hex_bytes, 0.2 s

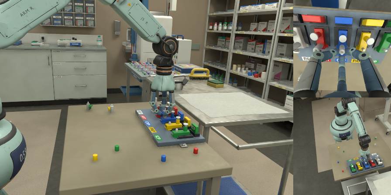R 72 313 885, 2 100 1, -20 1 -98, 10, tips 0 -15 146, 12 7 146, -9 5 146. Base. Camera 374, 1 28 96, 100 -4 0

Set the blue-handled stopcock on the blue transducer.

7FB7FC805800800800E5F8007AB8108508418107B9832812800800800
